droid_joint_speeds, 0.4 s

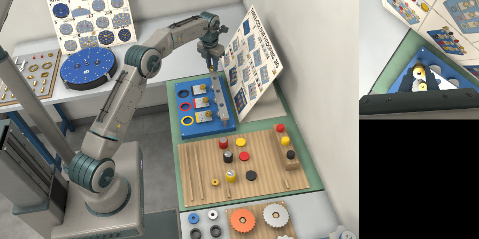R joints -53 57 -13 50 11 74 2, 516 513 95, 0 0 -100, 67 -75 0, 24. Torso joints 461. Base. Camera 400 -576 1037, -4 66 -75, 99 -10 -14

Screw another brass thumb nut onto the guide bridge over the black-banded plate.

[-0.18, 0.05, -0.44, 0.01, 0.37, 0.04, 2.09, 1.00, 0.001, 0.000, 0.000, 0.002]
